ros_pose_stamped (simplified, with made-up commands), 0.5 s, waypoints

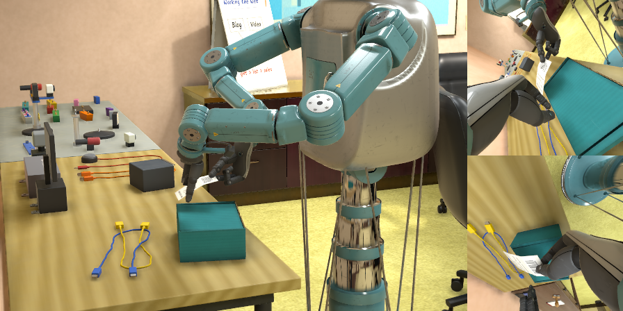R 416 4 927, 88 43 -19, -28 14 -95, 0, tips 15 39 124, 17 50 125, 6 44 66. L 512 123 922, 16 -4 -99, 19 98 -1, 0, tips 15 -36 124, 16 -58 126, 6 -44 74. Base. Camera 889 1803 1416, -27 -93 -23, -96 28 -2
right_pose: {position: {x: 0.4157, y: 0.0036, z: 0.9270}, orientation: {x: -0.598, y: 0.489, z: -0.266, w: 0.577}}
right_gripper: {position: 0.0000}
right_thumb: {thumb_x: 0.0151, thumb_y: 0.0391, thumb_z: 0.1243}
right_index: {index_x: 0.0168, index_y: 0.0502, index_z: 0.1251}
right_middle: {middle_x: 0.0064, middle_y: 0.0439, middle_z: 0.0661}
left_pose: {position: {x: 0.5122, y: 0.1227, z: 0.9217}, orientation: {x: 0.096, y: 0.992, z: -0.014, w: 0.084}}
left_gripper: {position: 0.0000}
left_thumb: {thumb_x: 0.0149, thumb_y: -0.0360, thumb_z: 0.1243}
left_index: {index_x: 0.0158, index_y: -0.0578, index_z: 0.1257}
left_middle: {middle_x: 0.0063, middle_y: -0.0435, middle_z: 0.0744}
base: {forward: 0.0000, left: 0.0000, turn_left: 0.000}

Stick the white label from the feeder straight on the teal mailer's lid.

right_pose: {position: {x: 0.4196, y: 0.0999, z: 0.9158}, orientation: {x: -0.580, y: 0.514, z: -0.285, w: 0.565}}
right_thumb: {thumb_x: 0.0166, thumb_y: 0.0476, thumb_z: 0.1213}
right_index: {index_x: 0.0173, index_y: 0.0487, index_z: 0.1241}
right_middle: {middle_x: 0.0064, middle_y: 0.0439, middle_z: 0.0656}
left_pose: {position: {x: 0.5120, y: 0.1227, z: 0.9218}, orientation: {x: 0.096, y: 0.992, z: -0.014, w: 0.084}}
left_thumb: {thumb_x: 0.0150, thumb_y: -0.0362, thumb_z: 0.1246}
left_index: {index_x: 0.0154, index_y: -0.0579, index_z: 0.1256}
left_middle: {middle_x: 0.0063, middle_y: -0.0436, middle_z: 0.0746}
base: {forward: 0.0001, left: 0.0003, turn_left: 0.000}
